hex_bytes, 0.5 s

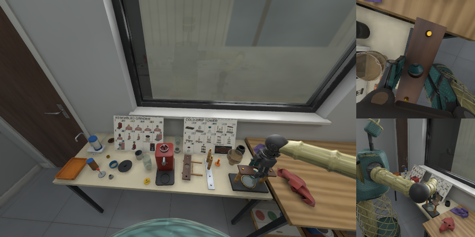R 465 666 380, 0 100 0, -7 0 -100, 58. Base. Camera 840, 0 60 80, 100 0 0

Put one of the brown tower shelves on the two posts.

80280A8A380080080094F800800800
